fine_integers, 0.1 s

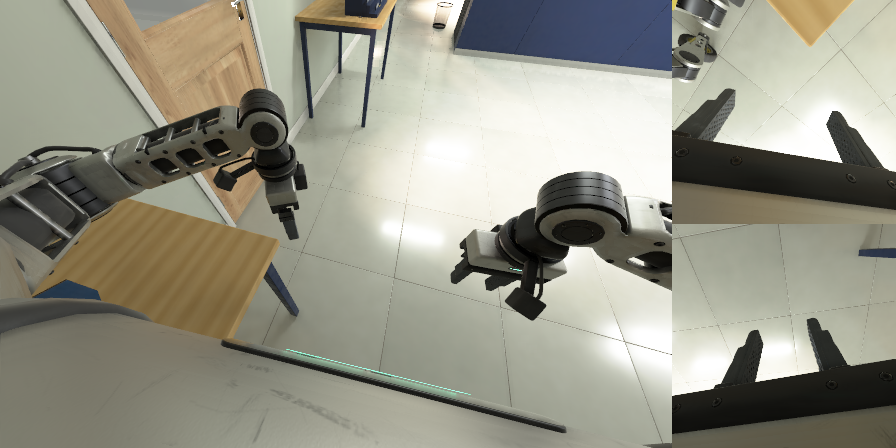R 300 -200 142, 0 0 -100, 0 100 0, 50. L 370 170 151, 0 0 -100, 91 42 0, 102. Base. Head 12 56. Camera 109 15 534, 55 12 -83, 21 -98 0
29992,-19975,14178,21,31390,-14,5039,37030,17006,15118,16909,26458,-30,10237,0,0,0,2080,9789

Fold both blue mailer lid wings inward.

29999,-19973,14175,20,31389,-10,5039,37036,17008,15110,16912,26462,-29,10236,-270,1,261,2083,9784
